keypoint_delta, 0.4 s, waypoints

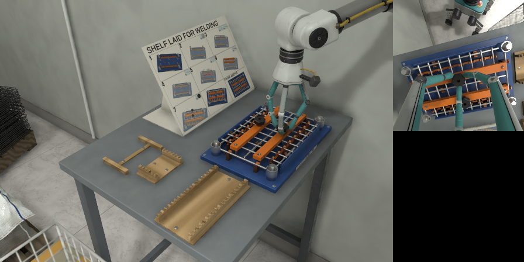R 232 561 875, 0 100 0, -99 0 -12, 31, tips 0 -22 202, 19 10 202, -19 13 202. Base. Camera 640, -2 55 84, 100 3 0

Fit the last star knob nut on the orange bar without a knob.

R501500501470501464529501535t500503499i494498499m505495499 B500500500
